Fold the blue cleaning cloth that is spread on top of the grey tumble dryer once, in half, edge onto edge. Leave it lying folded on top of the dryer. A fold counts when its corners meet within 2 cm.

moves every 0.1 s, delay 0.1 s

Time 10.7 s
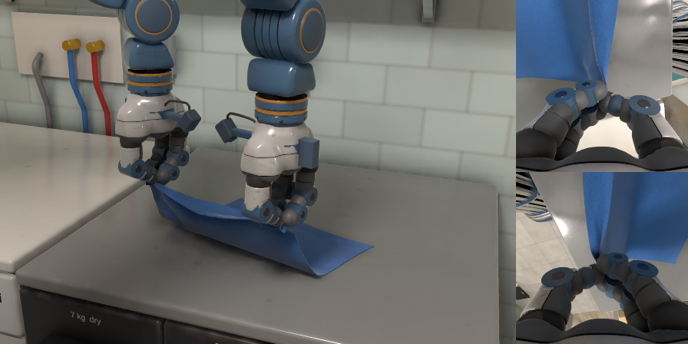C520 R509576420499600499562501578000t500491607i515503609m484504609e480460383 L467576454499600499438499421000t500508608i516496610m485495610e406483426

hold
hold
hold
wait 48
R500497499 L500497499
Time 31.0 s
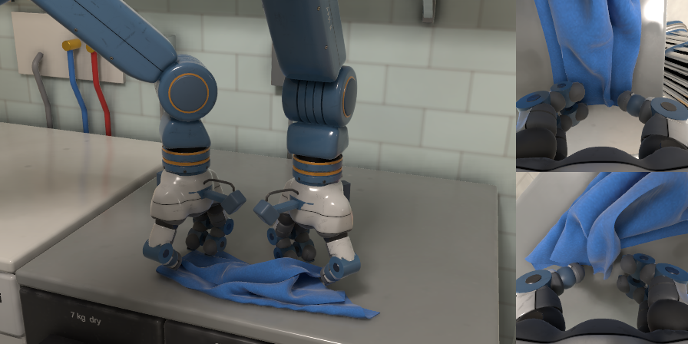C520 R521596424501600499444502583039t500468608i515530609m485530609e495480385 L480596432499600499444499417036t500530608i515472609m485472609e420496415

R500506500 L499506500
hold
R500500499
hold
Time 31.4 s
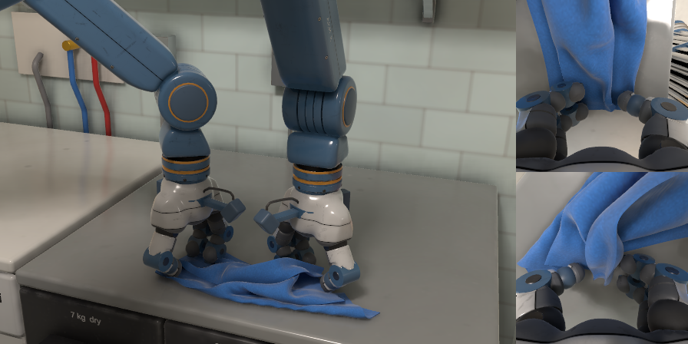C520 R521598424501600499444502583039t500468608i515530609m485530609e496482386 L480598432499600499444499417036t500530608i515472609m485472609e421498415

hold
Rt500503500i500497500m500497500 Lt500497500i500503500m500503500
Rt500505500i500495500m500495500 L500500500t500495500i500505500m500505500
Ri500495500m500495500 Lm500505500
Rt500505500i500495500m500495500 Lt500495500i500505500m500505500
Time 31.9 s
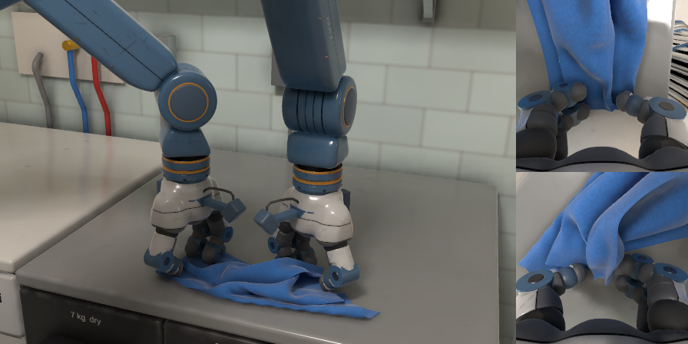C520 R521598424501600499444502583034t500471608i515527609m485528610e496482386 L480598432499600499444499417030t500527608i515474609m485474610e421498415

Rt500505500i500495500m500495500 Lt500495500i500505500m500505500
Rt500505500i500495500m500495500 Lt500495500i500505500m500505500
Rt500505500i500495500m500495500 Lt500495500i500505500m500505500
Rt500505500i500495500m500495500 Lt500495500i500505500m500506500
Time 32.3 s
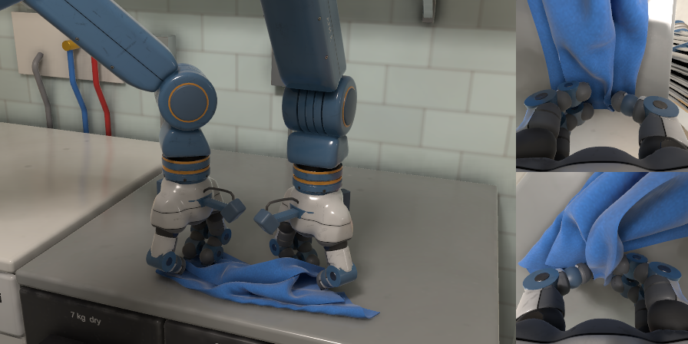C520 R521598424501600499444502583023t500477608i515522610m485522610e496481386 L480598432499600499444499417020t500522608i515479610m485479610e421498415

Rt500505500i500495500m500494500 Lt500495500i500505500m500506500
Rt500505500i500495500m500494500 Lt500495500i500505500m500506500
Rt500505500i500494500m500494500 Lt500495500i500506500m500507501
Rt500505500i500494500m500493501 Lt500495500i500507502m500507502
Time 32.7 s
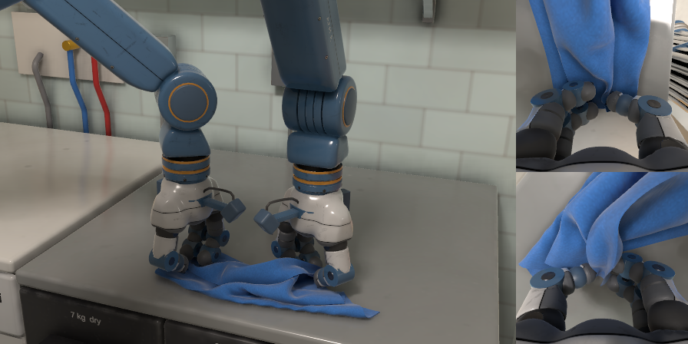C520 R521598424501600499444502583012t500482608i515517610m485517610e496481386 L480598432499600499444499417009t500516608i515484610m485485610e421498415

Rt500505500i500493502m500493502 Lt500495500i500507502m500507501
Rt500505500i500493502m500493501 Lt500495500i500507500m500506499
Rt500505500i500493500m500494499 Lt500495500m500505499
Rt500505500m500495499 Lt500495500i500504499
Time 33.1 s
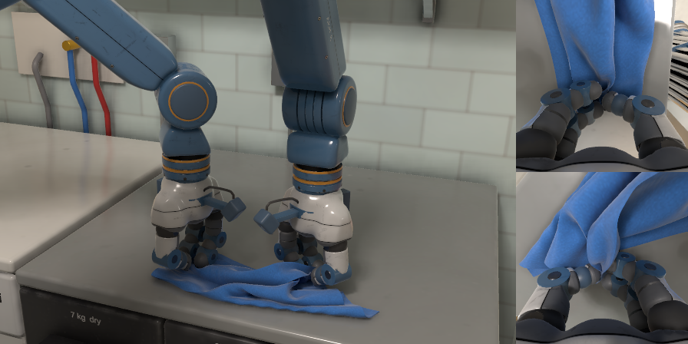C520 R521598424501600499444502583000t500488608i515511612m485510612e496481386 L480598432499600499444499417000t500511608i515491612m485492611e421498415

Rt500505500i500496498m500496499 Lt500494499i500504498m500504498
Rt500506499i500496498m500496498 Lt500495499i500504498m500504497
Rt500501499m500495497 Lt500498498i500501499m500502498
Rm501498499 Lt500497497i500503498m500504497
Rt500504497i500498498m501497497 Lt500495496i500504497m500505497
Rt500506496i500497498m501496497 Lm500505497
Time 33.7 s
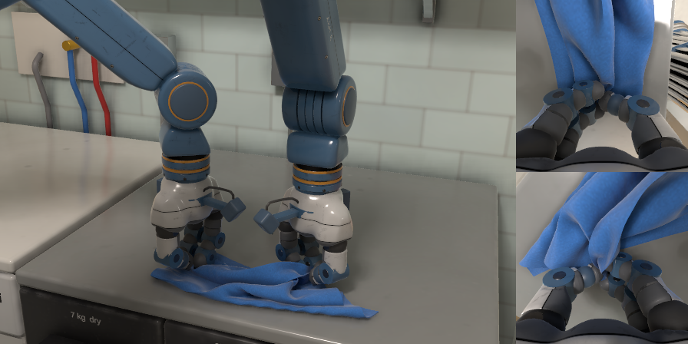C520 R521598424501600499444502583000t500490609i515508612m484507612e496481386 L480598432499600499444499417000t500508608i515493611m485493611e421498415

Ri500496497
Rt500506496m501495497
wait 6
R501497499500501500500 L500497501
R502493498500503500500 L499494502500499500500
R503490496500508500500 L497491505500498500500
R503488495500513500500 L496489507500498500500
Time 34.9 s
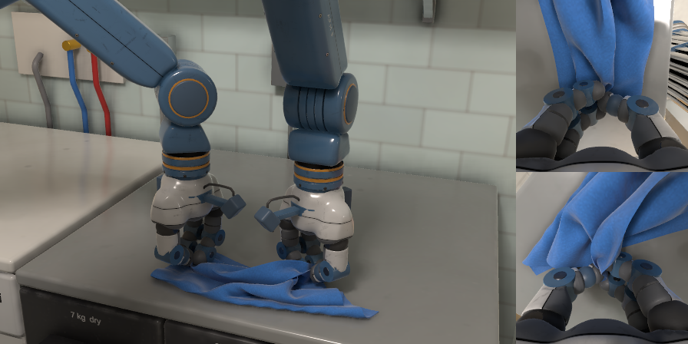C520 R521597424501600499445502584000t500491609i516508612m484507612e496481385 L480597433499600499444499417000t500507608i515494611m484495611e420497415

R504488494500517500500 L496487508500497499500
R505488493500519500500 L496487509500497500500
R505489493500519500500 L496488508500497500500
R504490495500519500500 L497490507500496500500
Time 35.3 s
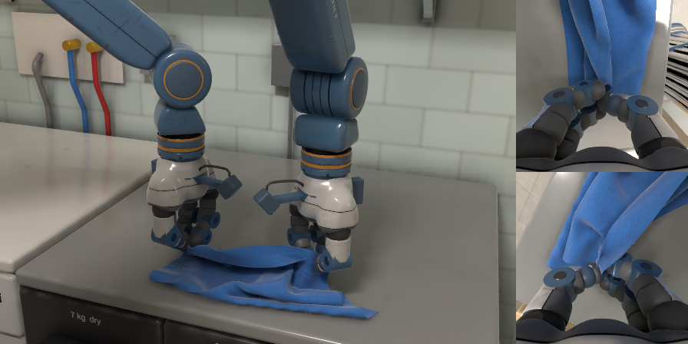C520 R523591421501600499468502595000t500491609i516508612m484507612e494476383 L478591436499600499448499415000t500506608i516494611m484495611e418493417

R503491496500519500500 L497491505500496500500
R502492497500519500500 L498491504500497500500
R502493497500519500500 L498492503500497500500
R502493498500519500500 L499494503500497500500
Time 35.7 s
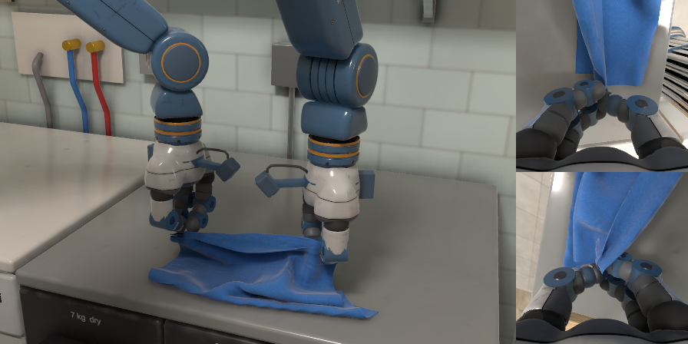C520 R525588419500600499496501600000t500491609i516508612m484507612e493473383 L477587439499600499452499412000t500506608i516494610m484495611e417491418

R501494498500519500500 L499495502500497500500m501503497
R501496498500519500500 L499495502500497500500
R501497498500519500500 L499496501500497500500
R500498499500517500500 L500498500500497500500t500502500i499500500m501499500
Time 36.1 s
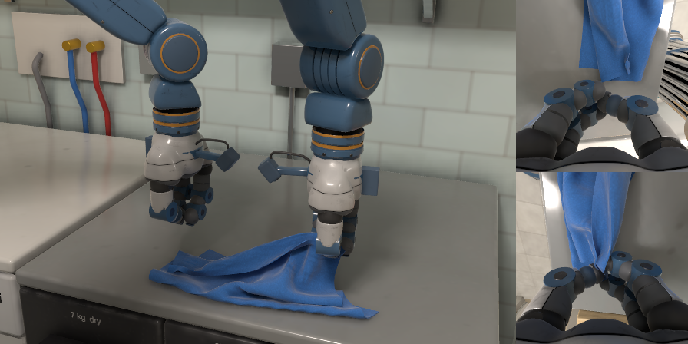C520 R525585419500600499526501597000t500491609i516508612m484507612e491472383 L477585440499600499457499410000t500506608i516494610m484495610e416489418

R500499499500510500500 L500499499500498500500
hold
Lm500501500
Lt500499500
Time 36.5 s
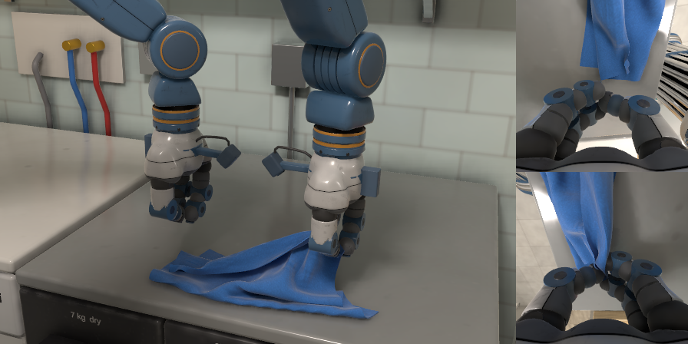C520 R526585418500600499541501591000t500491609i516508612m484507612e490471384 L477585440499600499459499409000t500508608i515494611m484494611e416489418

hold
hold
Lm501500500
Lt500500499
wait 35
L500501499t500502501i500498500m500498500
L500502498500499500500t500513503i500486502m500488502
L500503497t500522503i500477502m500477502
L500504496499498500500t500526502i500471502m500471502
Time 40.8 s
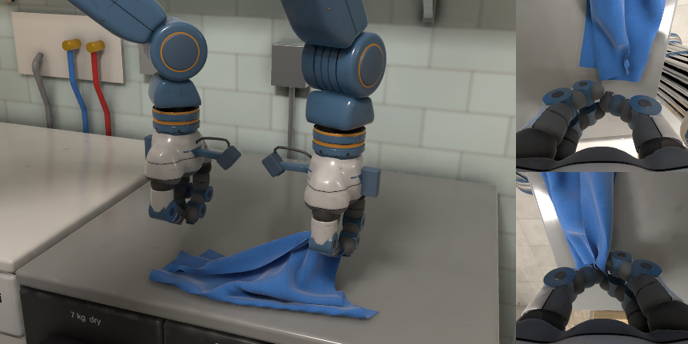C520 R526585418500600499541501591000t500491609i516508612m484507612e490471384 L477585440499600499460499408000t500511608i515491611m484492611e416489417

L501504495t500518499i500479499m500479499
L502504495500498500500t500512498m500486498
L502504495
L502505495500499500500
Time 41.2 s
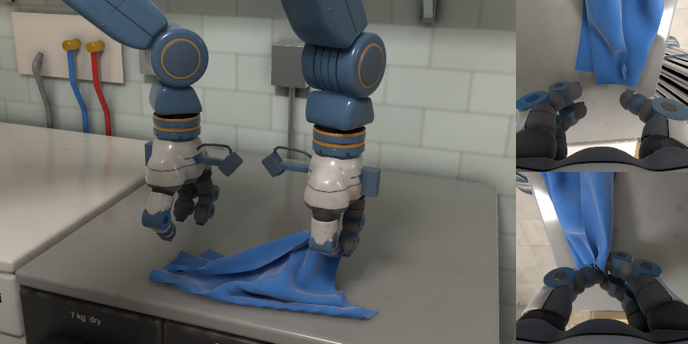C520 R526585418500600499541501591000t500491609i516508612m484507612e490471384 L477587438499600498462498407044t500534610i515467611m484468612e417490417

L502505495499498500500t500502500
L503504495
L503504494499498500500
L504504494
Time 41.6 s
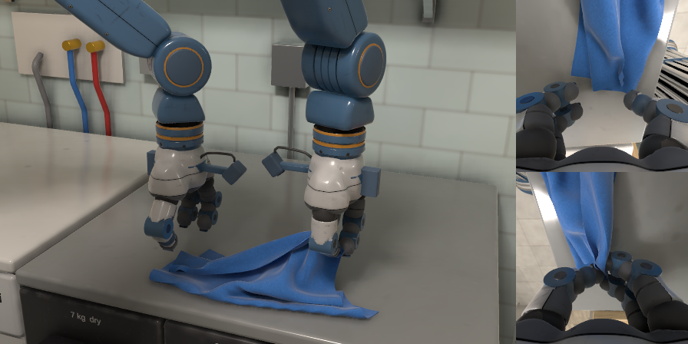C520 R526585418500600499541501591000t500491609i516508612m484507612e490471384 L478589436499600497464497407050t500537609i515464611m484464611e418492416

L504504494500499501500
L503504495500499501500
L503504496500498500500
L502503496
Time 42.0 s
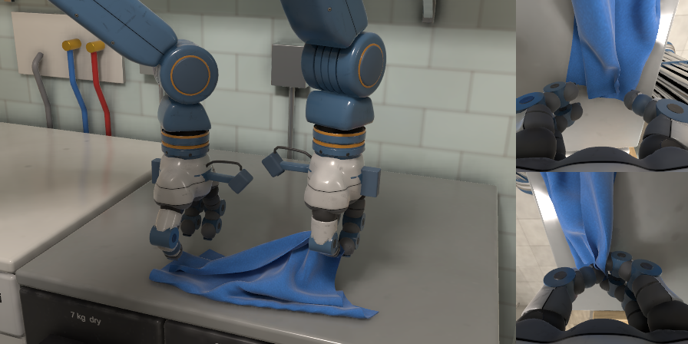C520 R526585418500600499541501591000t500491609i516508612m484507612e490471384 L480591433498600497466496406051t500538609i515464611m484464611e420494415

hold
L500500499
hold
hold
L500505500
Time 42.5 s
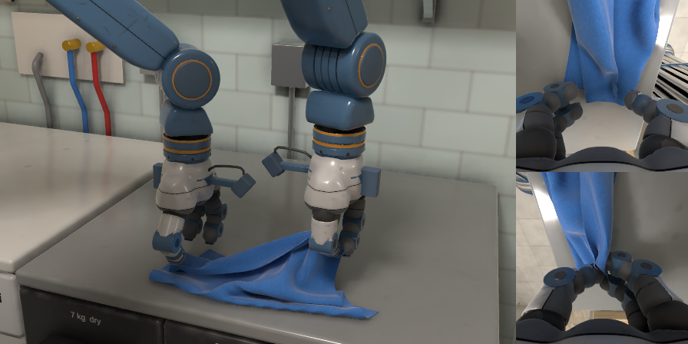C520 R526585418500600499541501591000t500491609i516508612m484507612e490471384 L481592432499600497467497406051t500538609i515464611m484464611e420495414

L500511500
L500512500
L501509501
L500507500501500500500
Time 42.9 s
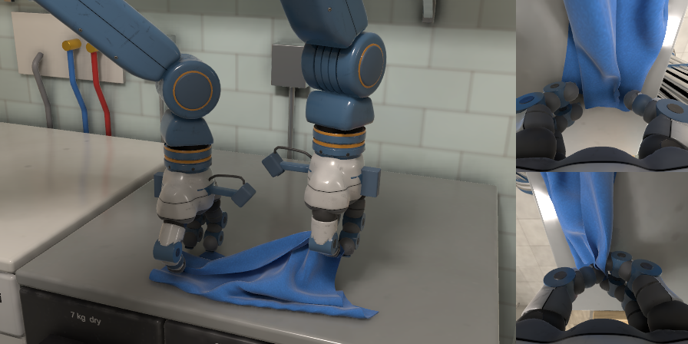C520 R526585418500600499541501591000t500491609i516508612m484507612e490471384 L481596432499600497467497406051t500538609i515464611m484464611e421497414

L500504500
L500502499
hold
hold
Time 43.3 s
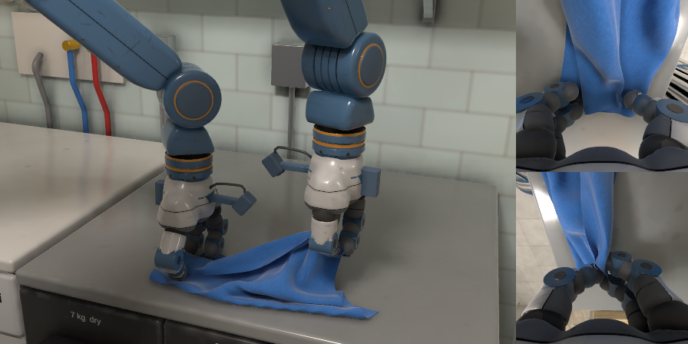C520 R526585418500600499541501591000t500491609i516508612m484507612e490471384 L481598433499600498467497405051t500538609i515464611m484464611e421499414

hold
L500499501t500495499i500504499m500505499
L501500502
L501500503i500504499
L501500503t500495499i500504499m500504499
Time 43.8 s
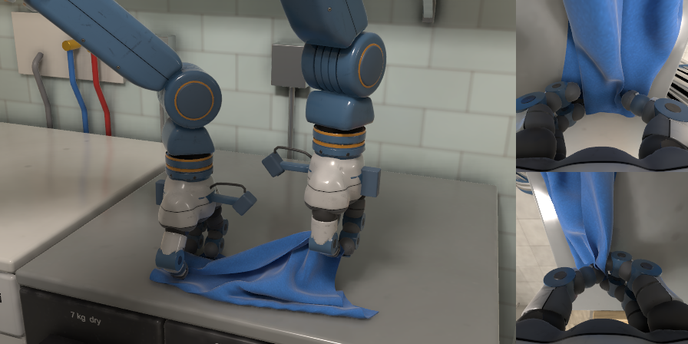C520 R526585418500600499541501591000t500491609i516508612m484507612e490471384 L481598433499600498467497405044t500534608i515467610m484467610e421499414

L501500502t500494500i500506500m500506500
L500500502
L500499502t500495500i500505500m500505500
L501499503t500495500i500506500m500506500
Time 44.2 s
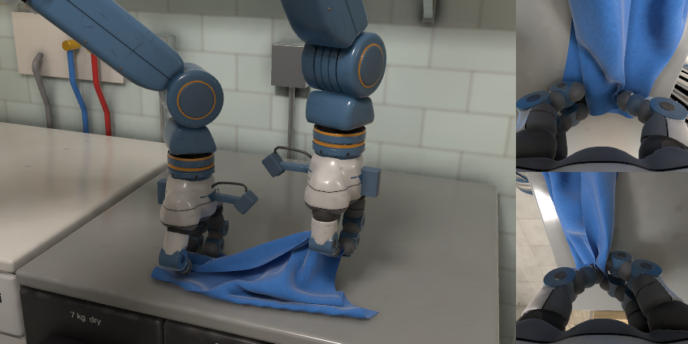C520 R526585418500600499541501591000t500491609i516508612m484507612e490471384 L481598434499600498467497405034t500529608i515472610m484472610e421500414

L501500503t500495500i500506500m500506500
L501500502t500495500i500506500m500506500
L501499502t500495500i500506500m500506500
L501499503t500495499i500506499m500506499
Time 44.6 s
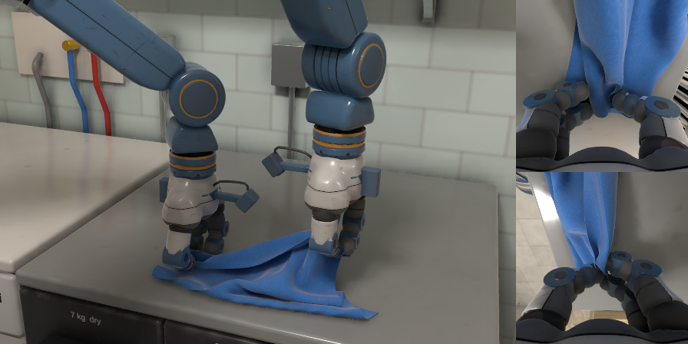C520 R526585418500600499541501591000t500491609i516508612m484507612e490471384 L482598436499600498467497405023t500523608i515478610m484478610e421501415

L501500503t500495499i500506499m500506499
L500500502t500495500i500506500m500506500
L500500502t500495500i500505500m500505500
L501500503t500495500i500506501m500506502
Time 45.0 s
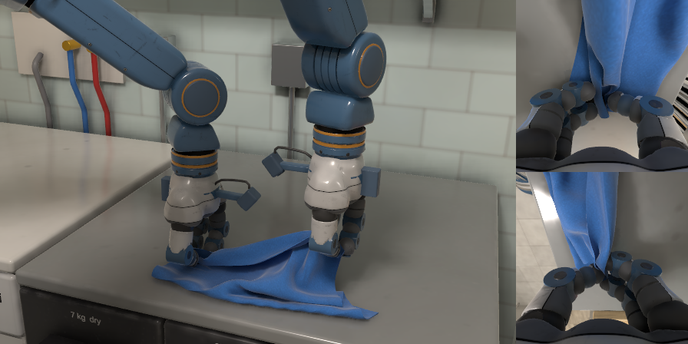C520 R526585418500600499541501591000t500491609i516508612m484507612e490471384 L482598437499600498467497406012t500518608i515483610m484484610e421502415

L501500503t500495500i500507502m500507502
L501500503t500495500i500507501m500507501
L501499502t500495500i500506500m500506499
L500499502t500495500i500505499m500505498
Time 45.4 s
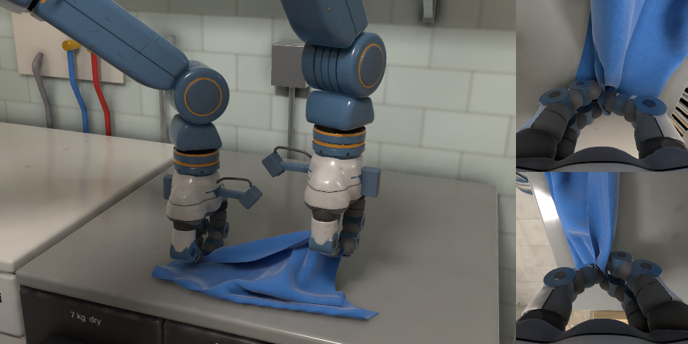C520 R526585418500600499541501591000t500491609i516508612m484507612e490471384 L483598438499600498467497405000t500513608i515490612m484490612e422504416

L500500502t500495500
Li500504498m501504498
Lt500499499i500505497m501504498
Li500501499
Lt500497498m500501499
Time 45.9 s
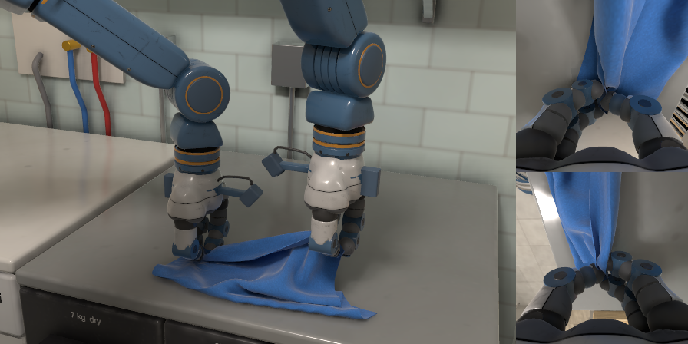C520 R526585418500600499541501591000t500491609i516508612m484507612e490471384 L483598439499600498467497405000t500510610i516492612m484492612e421504416

Lt500495497i499503498m500502498
Lt500493496i499505497m501504497
Lt500493495i499506496m501505496
hold
R501499499 L499496500
R503498498 L498491500
R504495497 L496483501500501499500
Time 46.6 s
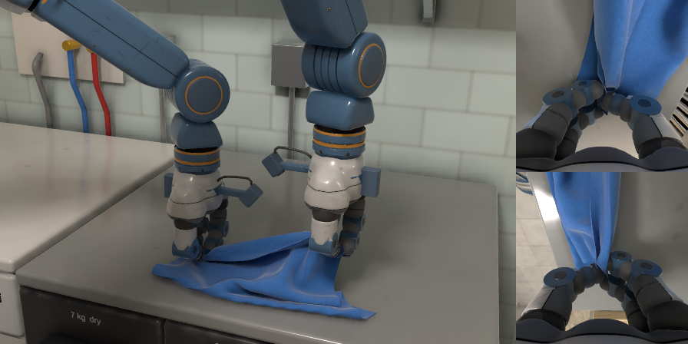C520 R526585418500600499541501591000t500491609i516508612m484507612e490471384 L483598439499600498467497405000t500509609i516492612m484492612e421504416

R504492497500501500500 L494477502500502499500
R502488497 L493472503500502500500
R501485498 L491470503
R498483499 L490469503500502500500
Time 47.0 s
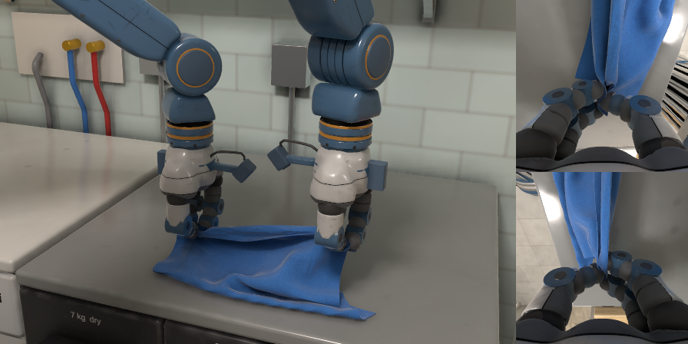C520 R527582417500600499541501591000t500492609i517508612m484507612e490470382 L481588440500600498465498406000t500509609i516493612m484492612e419495417

R495481500500501500500 L490469503
R493479502 L490468503501502500500
R491477503 L490468503501502501500
R490475503 L489469504500502501500
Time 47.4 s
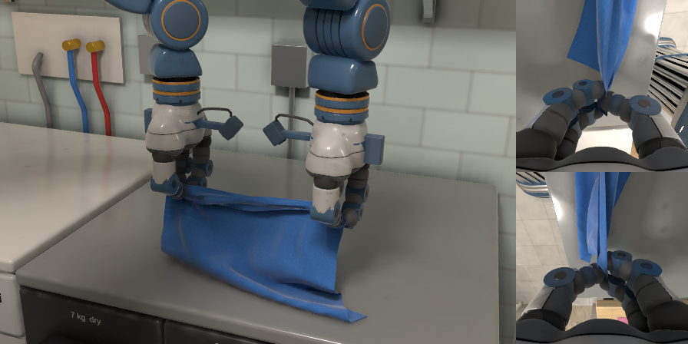C520 R525574418500600499542501591000t500492609i517508612m484507612e487464380 L477574441500600498463498407000t500509609i516493612m484492612e413483417

R490474503500501500500 L489469504500502500500e484480504
R490472504 L489468504500502500500
R489470504 L488468504500502500500
R489469503 L489468503500502500500
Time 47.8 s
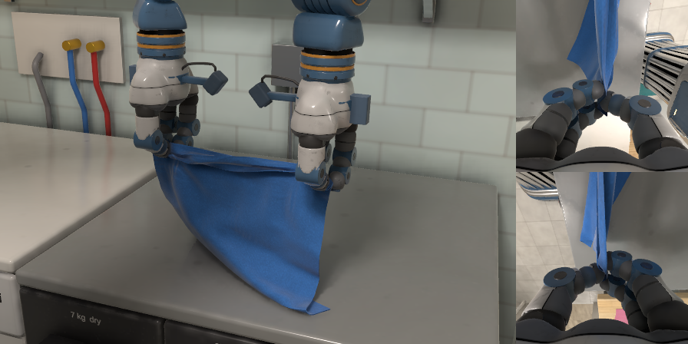C520 R521562419500600499543501590000t500492609i517508612m484507612e482457376 L472561443500600499460499408000t500509609i516493612m484492612e407474418

R490468503 L489469503500502500500
R490468503500501500500 L489471503
R491470503 L490474503500501500500
R493476503 L492480502500502500500
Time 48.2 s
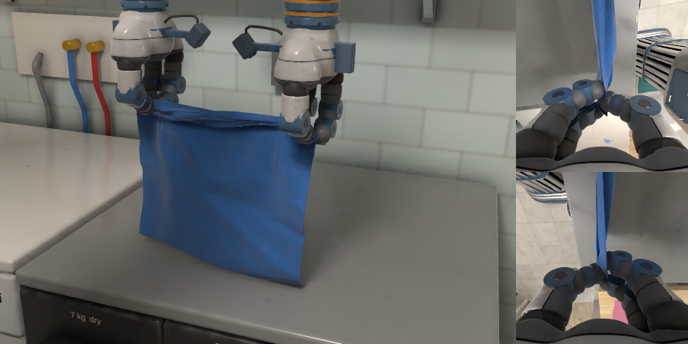C520 R517550421500600499543501590000t500492609i517508612m484507612e477451371 L468549444500600499458499409000t500509609i516493612m484492612e401466417

R496482502 L495485502
R498491501 L497492502
R499497500
hold
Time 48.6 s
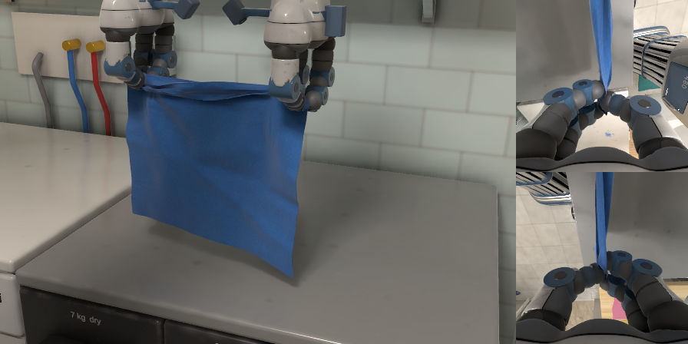C520 R514541422500600499544501590000t500492609i517508612m484507612e474448368 L465540446500600499456499410000t500509609i516493612m484492612e397462417

hold
hold
hold
hold
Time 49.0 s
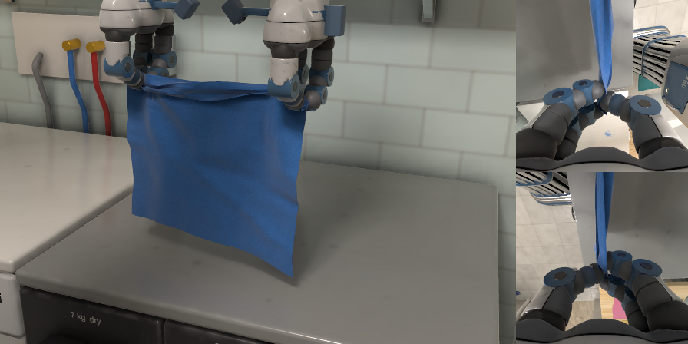C520 R514541422500600499544501590000t500492609i517508612m484507612e474448368 L465541446500600499456499410000t500509609i516493612m484492612e397462417

hold
hold
hold
hold
